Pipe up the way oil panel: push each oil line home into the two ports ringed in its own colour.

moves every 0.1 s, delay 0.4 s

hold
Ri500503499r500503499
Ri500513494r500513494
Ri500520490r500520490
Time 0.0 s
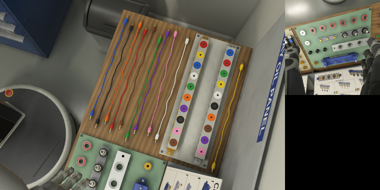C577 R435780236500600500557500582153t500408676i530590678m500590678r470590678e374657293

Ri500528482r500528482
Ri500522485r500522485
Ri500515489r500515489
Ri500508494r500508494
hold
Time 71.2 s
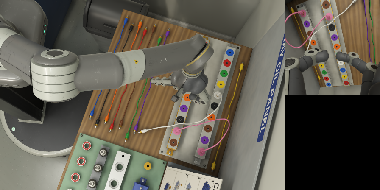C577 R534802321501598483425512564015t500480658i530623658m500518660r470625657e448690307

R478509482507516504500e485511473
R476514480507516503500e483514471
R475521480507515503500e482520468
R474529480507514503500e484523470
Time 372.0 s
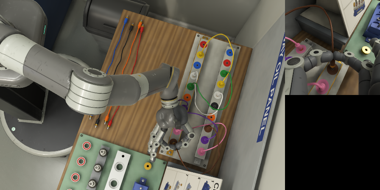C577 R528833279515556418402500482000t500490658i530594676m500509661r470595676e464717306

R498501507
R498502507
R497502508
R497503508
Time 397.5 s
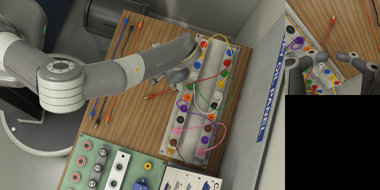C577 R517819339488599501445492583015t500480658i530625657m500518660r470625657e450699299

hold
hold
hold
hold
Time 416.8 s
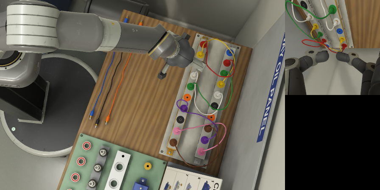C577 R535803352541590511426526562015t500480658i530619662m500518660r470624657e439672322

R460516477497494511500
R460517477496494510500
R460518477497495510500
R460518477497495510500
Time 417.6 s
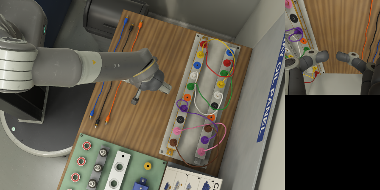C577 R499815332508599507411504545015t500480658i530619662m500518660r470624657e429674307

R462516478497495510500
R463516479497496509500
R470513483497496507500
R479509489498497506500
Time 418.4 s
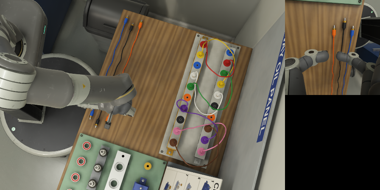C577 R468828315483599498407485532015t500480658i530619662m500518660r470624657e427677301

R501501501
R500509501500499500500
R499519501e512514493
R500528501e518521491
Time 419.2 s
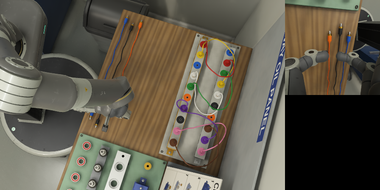C577 R466835314481598498407483531015t500480658i530619662m500518660r470624657e432683298

R499512500500500500500e508509499
R500506500e504504500
hold
Rt500503501m500495500
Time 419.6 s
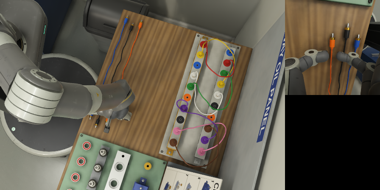C577 R465848315481598497406483531015t500480658i530619662m500518660r470624657e440692296

hold
Rm500495500
Rt500503501m500495500
Rt500503501m500495500
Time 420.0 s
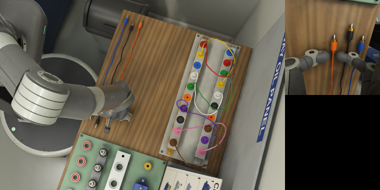C577 R466850315481598497406483531014t500481656i530619662m500518660r470624657e441693296

Rt500503501m500495500
Rt500503501m500495500
Rt500503501m500495500
Rt500503501m500494500
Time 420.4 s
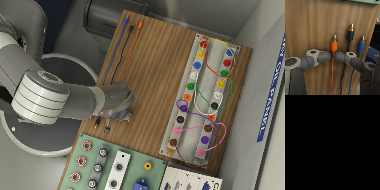C577 R466850315481598497406483531003t500485657i530619662m500511660r470624657e441693296

R499499501t500501501m500497499
R498497501t500503499i500505496m500493496r500498502
R499493500t500507496i500501499m500487492r500493506
R500487499i500496503
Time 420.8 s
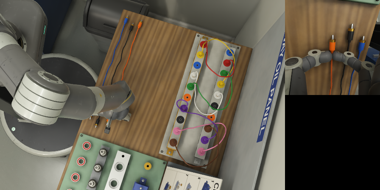C577 R466850315481598497406483531000t500487657i530619662m500508661r470624657e441693296

R500481500t500505497i500492506m500491494r500492506
R507476500502502498500i500493505r500492506
R520473499505504496500i500496503r500492506
R531473499508506494500m500490493r500492505
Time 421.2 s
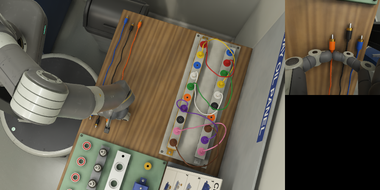C577 R465846315481598497406483531000t500487658i530617663m500507662r470619661e439690297

R539477499511508492500t500506496i500501499m500488492r500492505
R542480498511508491500t500507496m500487492r500492505
R543481498511508490500t500508495m500486490r500492505e478517471
R543481499512509490500t500509495i500497502m500484490r500492505e474528462
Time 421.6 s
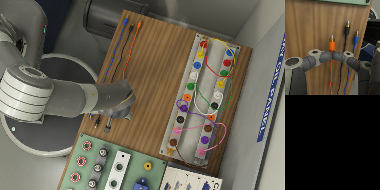C577 R471836315485599502407485534000t500487658i530607671m500507662r470612667e430685295

R542480498512509490500i500495503m500484489r500494503e476533464
R542480498511509490500e479535468
R542481499511509490500i500498501e483538471
R543481499511508490500i500498501r500498501e488537476
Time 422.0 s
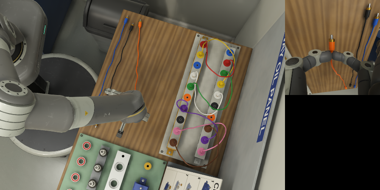C577 R493826315502598521411492545000t500487658i530608670m500507662r470601674e420692283

R542481499511508490500i500498501r500498501e492536481
R540482500511509491500e494536484
R537483500510508491500i500498501e497533487
R531486499508506492500i500498501r500499500e499530490
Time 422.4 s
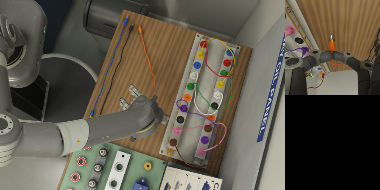C577 R510818314517592534416496554000t500488658i530603673m500507662r470597675e413707271

R522490500506505494500e499524493
R513495500504503496500i500498501r500499500e498514496
Rt500508496m500486491e498505498
Rt500505497i500498501m500490494r500499500
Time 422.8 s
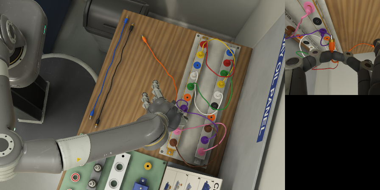C577 R529809314535582545423497564000t500488658i530601674m500507662r470595676e412721265

Rt500504498m500491495
hold
hold
Rr500501500
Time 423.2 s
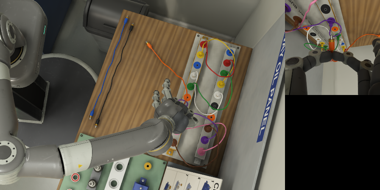C577 R532808314539579547425498566000t500488658i530600675m500507662r470594676e412725264

hold
R503500505501502499500
R507502512503504496500
R512504519505506493500
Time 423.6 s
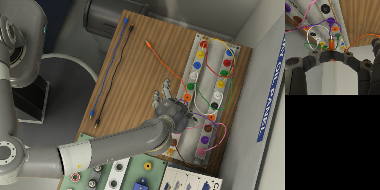C577 R532808314539579547425498566000t500487658i530599675m500507662r470594676e412725264

R516506526508508490500t500505497m500490494
R518510530509510489500
R519514530509510488500t500506497m500489493
R515519525508508490500t500507496m500487492
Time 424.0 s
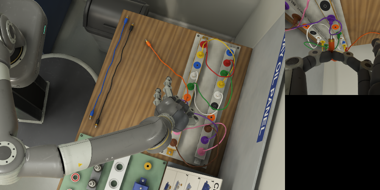C577 R536808319546575548428499570000t500487658i530599675m500507662r470595676e412727264

R509524517505506493500m500486491
R505526509503503496500t500508495m500485490
R501525504t500509494m500483489
R500523501t500508495m500486490
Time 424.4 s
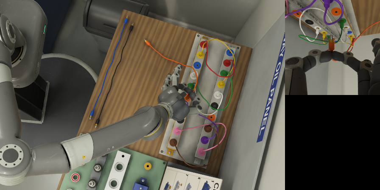C577 R543813330562561550437500578000t500487658i530599675m500507662r470595676e415734264

R500520499500501500500t500507496i500499500m500487492
R500514500t500504498m500491495r500499500
Ri500499500
Ri500498501m500491494
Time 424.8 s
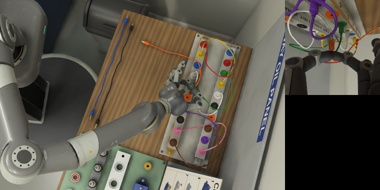C577 R545824333567556549440500580000t500487658i530599675m500507662r470595676e418742264

Rt500505497i500497501
Rr500501500
R500501500
R500505500
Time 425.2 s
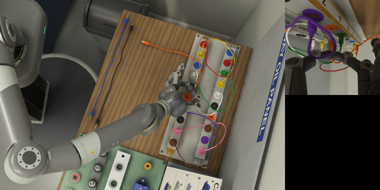C577 R545829333567556549441500581000t500487658i530597676m500507662r470593677e419744264

R500508500
R500507500
R500506499
R499505500
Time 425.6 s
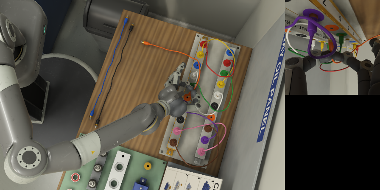C577 R545830333567556549441500581000t500487658i530594677m500507662r470595676e419745264

R499504500
R498502498t500504498i500503499m500493495r500503499
R496500496i500508496r500507496
R495500495i500511494r500510495
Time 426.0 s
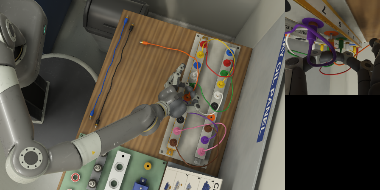C577 R545832333567556549441500581000t500487658i530594677m500507662r470595676e419747264

R495501494i500511494r500511494
R495501495i500510495r500510495
R495502495i500507496m500491495r500507496
R495503495t500505497i500503498r500503498
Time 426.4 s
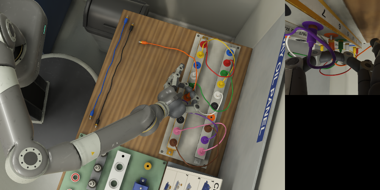C577 R544832333567556549441500581000t500487658i530598675m500508662r470599675e418748264

R495503495m500490494r500501499
R496503497t500506497i500498501m500489494r500499500
Ri500497502m500488493r500497501
Rt500507496i500496502r500496502
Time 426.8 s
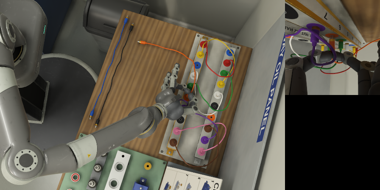C577 R543832331567556549441500581000t500487658i530610668m500508662r470610669e415749263

Ri500496502m500487492r500496503
Ri500496502m500486492r500496503
Rt500508496i500496502m500485491r500495503
Rt500508495i500495503
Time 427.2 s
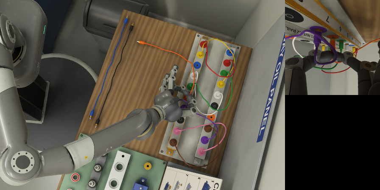C577 R542832330567556549441500581000t500487658i530608669m500508662r470608669e413749262

Rt500509495i500495503m500484490r500496502
Ri500495503m500483489r500495502
Ri500495502r500495502
Ri500496502r500495502
